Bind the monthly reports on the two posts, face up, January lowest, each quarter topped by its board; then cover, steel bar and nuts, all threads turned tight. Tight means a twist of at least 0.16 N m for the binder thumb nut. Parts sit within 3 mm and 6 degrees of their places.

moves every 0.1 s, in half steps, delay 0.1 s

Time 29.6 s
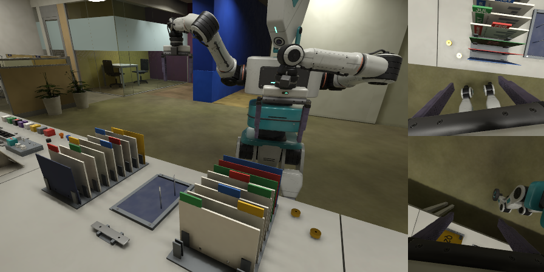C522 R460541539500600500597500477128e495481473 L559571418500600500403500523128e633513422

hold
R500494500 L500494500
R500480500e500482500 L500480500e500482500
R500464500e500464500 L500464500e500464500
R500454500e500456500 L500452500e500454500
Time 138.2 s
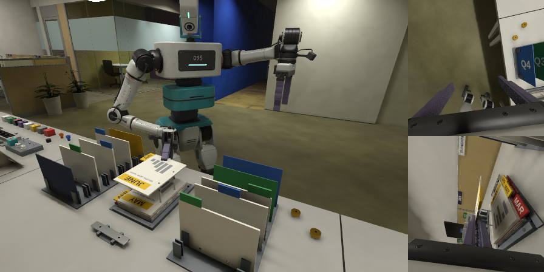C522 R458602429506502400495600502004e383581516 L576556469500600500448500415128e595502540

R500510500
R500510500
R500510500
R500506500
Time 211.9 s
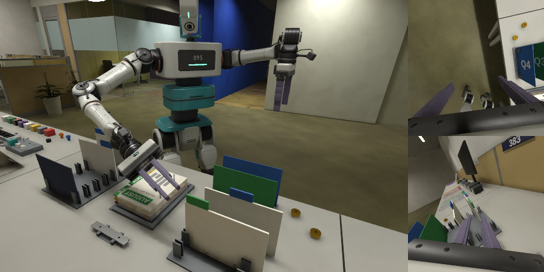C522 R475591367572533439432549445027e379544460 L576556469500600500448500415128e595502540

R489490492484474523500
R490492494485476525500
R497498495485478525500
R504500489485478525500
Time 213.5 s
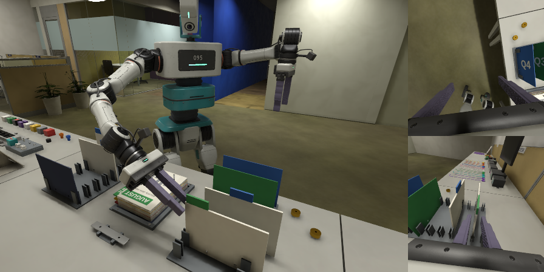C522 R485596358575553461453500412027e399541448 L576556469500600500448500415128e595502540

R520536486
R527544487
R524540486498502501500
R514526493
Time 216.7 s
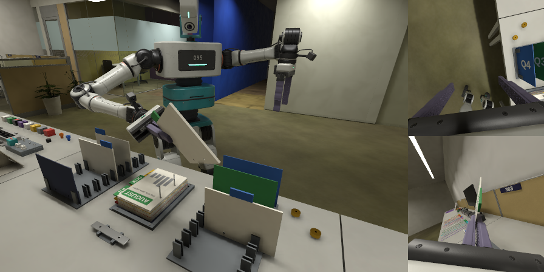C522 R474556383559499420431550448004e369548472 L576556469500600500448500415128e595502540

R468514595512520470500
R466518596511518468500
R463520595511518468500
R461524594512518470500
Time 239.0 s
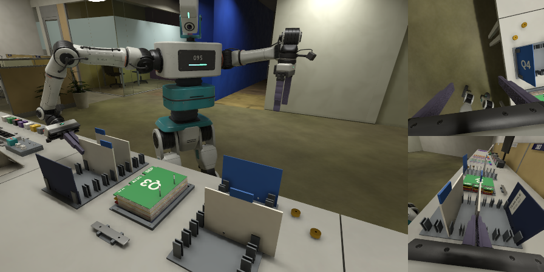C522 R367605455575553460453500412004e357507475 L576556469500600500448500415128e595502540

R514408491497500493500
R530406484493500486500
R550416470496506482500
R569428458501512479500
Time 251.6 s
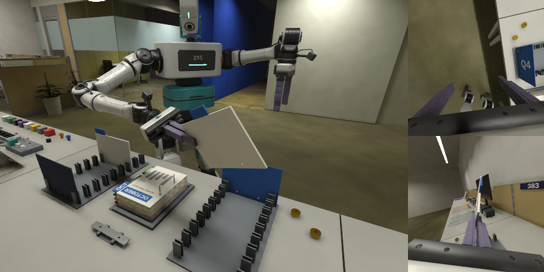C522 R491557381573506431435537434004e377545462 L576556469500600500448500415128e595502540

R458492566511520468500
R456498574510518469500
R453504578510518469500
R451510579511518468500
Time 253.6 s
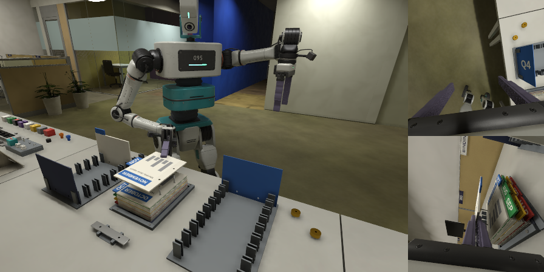C522 R457600430507503400495600502004e384581525 L576556469500600500448500415128e595502540

hold
hold
hold
R499504498499502503500
R499510498
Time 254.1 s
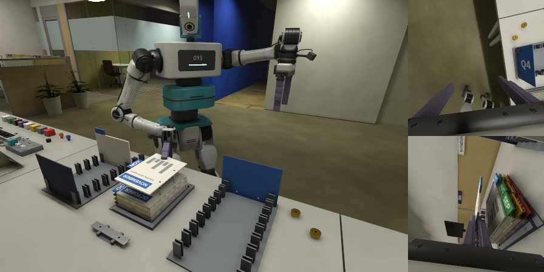C522 R457600430508503400496600503004e385582525 L576556469500600500448500415128e595502540

R499512498
R500512500498500501500
R500510500
R500510500
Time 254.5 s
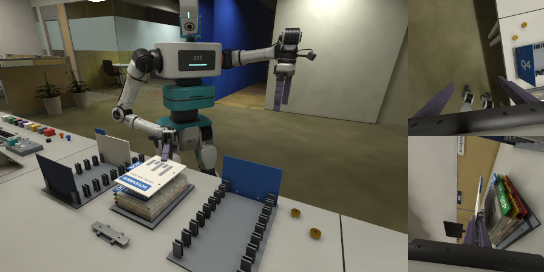C522 R457603430507503400495600502004e386582525 L576556469500600500448500415128e595502540

R500508500
R500508500
hold
hold
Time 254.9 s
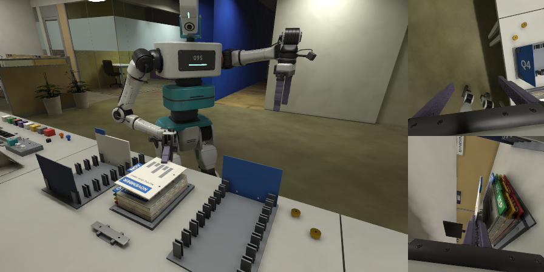C522 R457605430507503400495600502004e386583524 L576556469500600500448500415128e595502540

hold
R500504500503500496500
R500508500506500495500
R500510500508500494500
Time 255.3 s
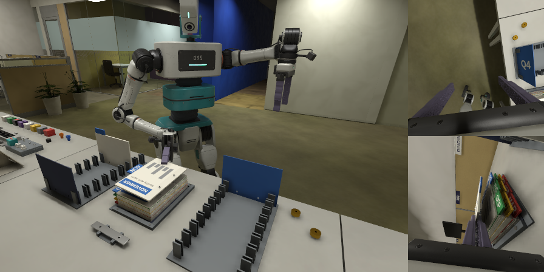C522 R457606430507504400496600504004e386583524 L576556469500600500448500415128e595502540

R500510500508500494512
R500506500505500497500
R500502500502500499500
hold
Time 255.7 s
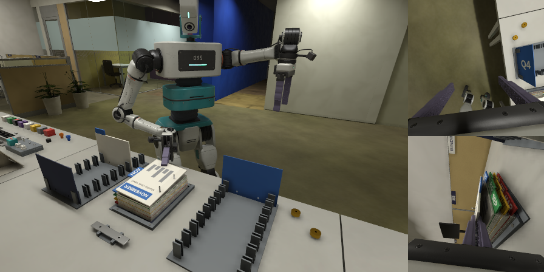C522 R457607430507510401499600510004e386582525 L576556469500600500448500415128e595502540

hold
hold
R500500504500498500500
R494498525500486500500
R490494549499470498500
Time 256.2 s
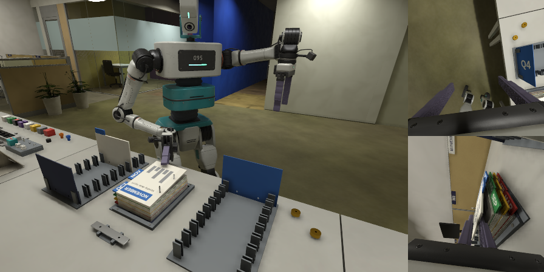C522 R457607430507509401500600509016e386582525 L576556469500600500448500415128e595502540

R491494560500464496500
R492490557500464496500
R493464537499472498500
R500434518497478499511
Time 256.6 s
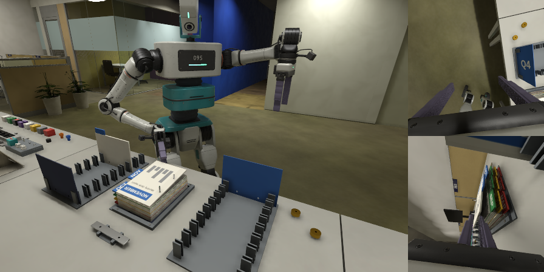C522 R455606441531509405500600510016e368569523 L576556469500600500448500415128e595502540

R520416524492478506500
R541412540485474511500
R548408539478472510500e476462463
R549406528477470507500
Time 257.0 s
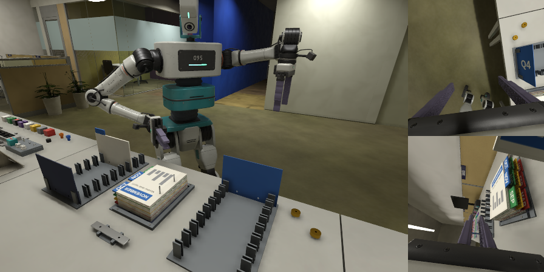C522 R459589448548506412494600504017e358558517 L576556469500600500448500415128e595502540

R544410508478468504500
R533416491477468502500
R524420480478470504500
R515426475479470508500
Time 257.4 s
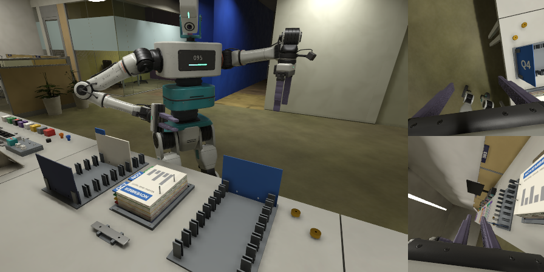C522 R468570450567495426492599485027e353546503 L576556469500600500448500415128e595502540

R507444477477474511500
R500466482476476514500
R480486492477480517500e563354381
R462500500478484519500
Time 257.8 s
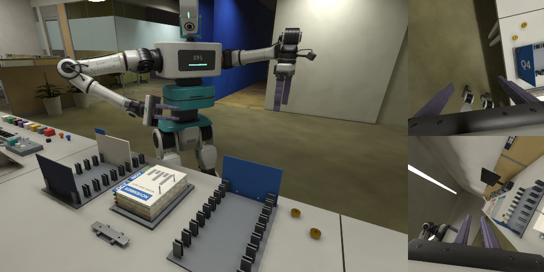C522 R470558446581490443489594467027e355519478 L576556469500600500448500415128e595502540

R433510508477486522500
R409518519479486526500
R398522524482486528500
R396522527484486532500
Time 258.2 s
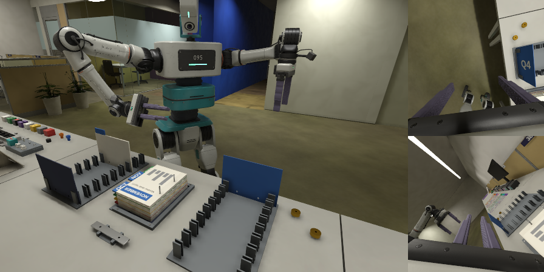C522 R457559448589497455479584451027e372493462 L576556469500600500448500415128e595502540

R396522532487488533500
R395522535487490533500e533470491
R396522536487490533500
R396522536488490535500
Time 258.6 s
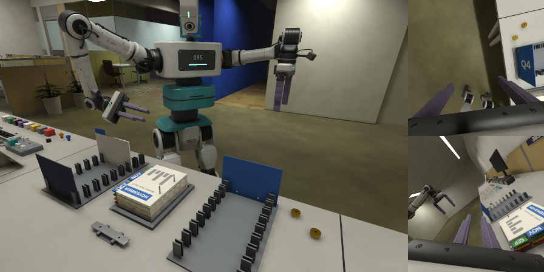C522 R435564454592515464465572440027e381482460 L576557469500600500448500415128e595502540

R394522537488490535500
R392522538488490535500
R391520536485490534500e491510500
R391518536483490535500e486514502
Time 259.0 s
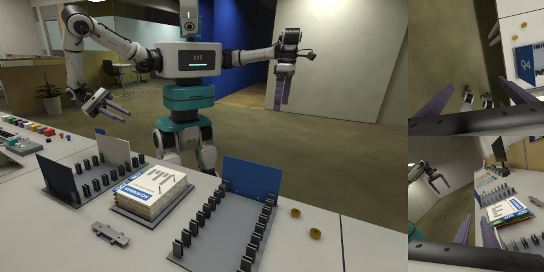C522 R412568462588535469454555431027e383480460 L576556469500600500448500415128e595502540

R391518536482492533500e477516509
R392518534481492531500
R394522533478490528500
R396528534474490525500
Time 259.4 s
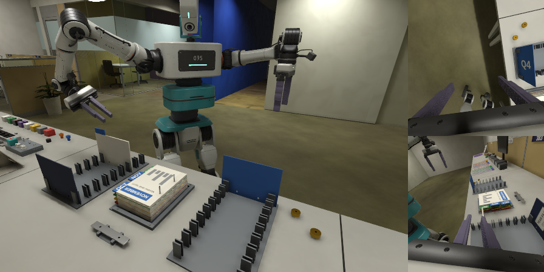C522 R389571469580552469448533421027e379483461 L576557469500600500448500415128e595502540

R412548533475490521500
R432574530476492514500
R467594515477494507500
R502600499477496502500
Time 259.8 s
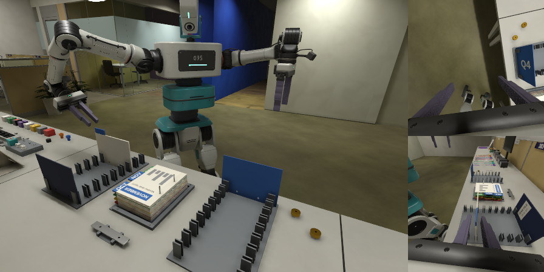C522 R370581476574557465451510413027e366493468 L576556469500600500448500415128e595502540

R515572490485498501500
R509530496
hold
hold
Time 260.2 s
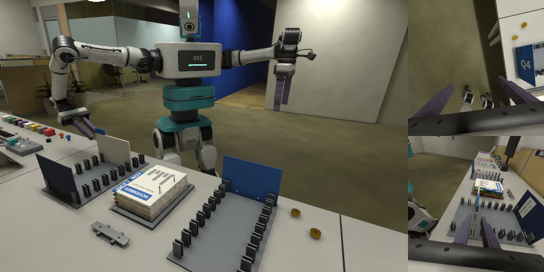C522 R371596475575553460453500412027e359503473 L576556469500600500448500415128e595502540

hold
R511520495
R522538490
R527542487
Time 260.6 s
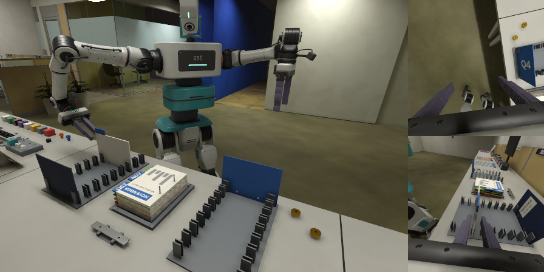C522 R372598475575553460453500412027e359503473 L576556469500600500448500415128e595502540

R523538487
R514524493
R505508497
hold
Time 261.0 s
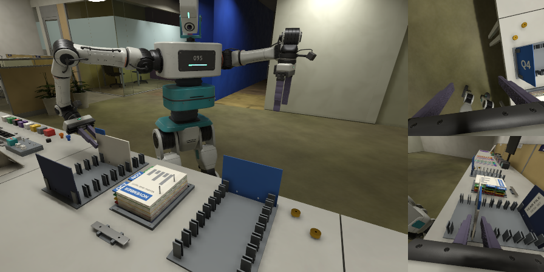C522 R376605472575553460453500412027e358506475 L576556469500600500448500415128e595502540

R500500500498500501473
hold
hold
hold
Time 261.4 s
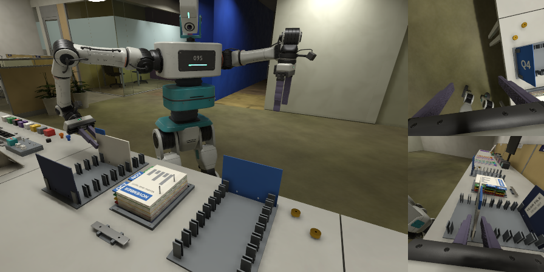C522 R377605472575553460453499412027e358506475 L576556469500600500448500415128e595502540

hold
hold
R499494498
R497462499
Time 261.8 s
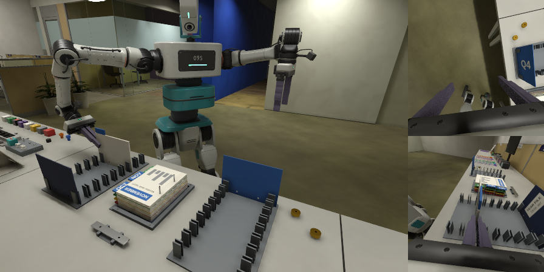C522 R377605472575553460453500412004e358506475 L576556469500600500448500415128e595502540

R502426499
R516406492497500493500
R532406483493500486500
R549416468497504479500
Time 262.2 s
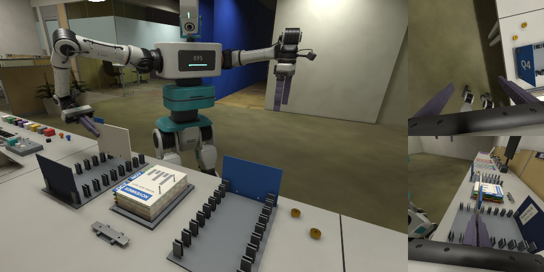C522 R379590471576551459453500412004e362497471 L576556469500600500448500415128e595502540

R566428453506510475500
R577440443514514473500e541454478
R581450442518516472500
R583462441520516473500
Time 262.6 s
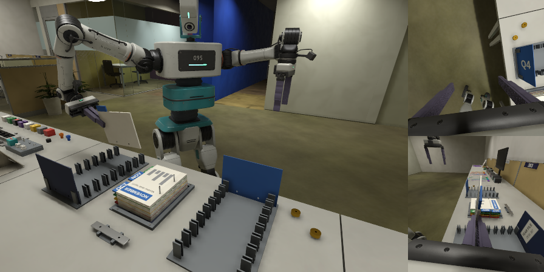C522 R394575461580540456447514417004e370486467 L576556469500600500448500415128e595502540

R584470438520516473500
R585476437520516473500
R585484437520518473500
R589490440520518473500e512492497
